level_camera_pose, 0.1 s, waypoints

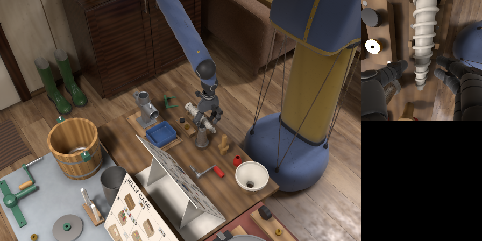R 81 1583 1343, -3 100 -3, 81 4 58, 59, tips 0 -42 176, 15 40 178, -15 40 178. Base. Camera 1621, -2 76 65, 100 3 0
R520896586497600497581504558059t500500500i500500500m500500500 B500500500

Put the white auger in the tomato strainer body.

R520896586496600498581504558052t500505500i500495500m500495500 B499500500
